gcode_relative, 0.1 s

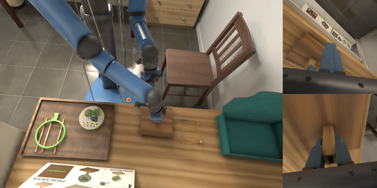R 491 250 80, 7 25 -97, -97 24 0, 25. L 324 242 112, 25 9 -96, -35 94 0, 0. Base. Camera 727 65 857, -44 14 -89, 18 98 6

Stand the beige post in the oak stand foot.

T1 G91 G1 X0.0 Y-0.1 Z-0.9 A0.0 B0.0 C0.0 S0.3
T2 G91 G1 X0.0 Y0.0 Z0.0 A0.0 B0.0 C0.0 S1.1
